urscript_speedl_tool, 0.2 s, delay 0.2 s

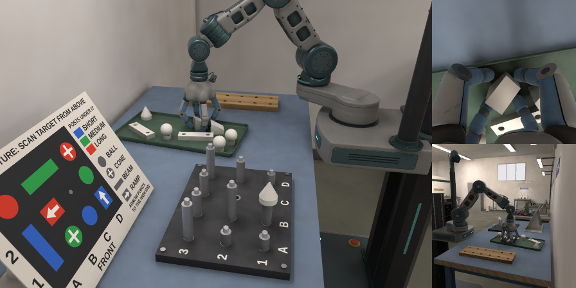R -56 549 1183, 0 100 0, 28 0 -96, 52, tips 0 -35 158, 36 0 157, 0 35 158, -35 0 158. Base. Camera 571, 0 47 88, 100 0 0

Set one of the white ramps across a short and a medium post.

speedl(in_tool([0.000, 0.000, 0.000, 0.00, 0.00, 0.00]), a=5)
rq_move(200)
set_thumb([0.000, 0.020, 0.000])
set_index([-0.021, 0.000, 0.000])
set_middle([0.000, -0.019, 0.000])
set_ring([0.021, 0.000, 0.000])
set_base([0.000, 0.000, 0.00])
